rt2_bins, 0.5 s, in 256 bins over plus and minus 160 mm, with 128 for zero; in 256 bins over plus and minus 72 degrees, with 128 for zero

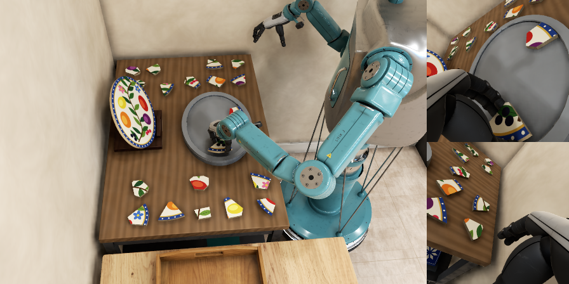R 399 -290 118, 0 0 -100, 100 0 0, 96, tips 15 -12 123, 21 106 124, 4 106 125. L 468 243 57, -7 4 -100, -74 67 8, 46, tips 15 -14 124, 24 -77 126, 7 -74 125. Base. Camera 300 1051 1107, 15 -61 -78, -97 -26 2

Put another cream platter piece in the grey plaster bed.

0 128 128 128 128 128 128 0 128 128 128 128 128 128 128 128 128 128 128 118 127 129 129 171 128 128 128 128 128 128 128 128 128 128 128 128
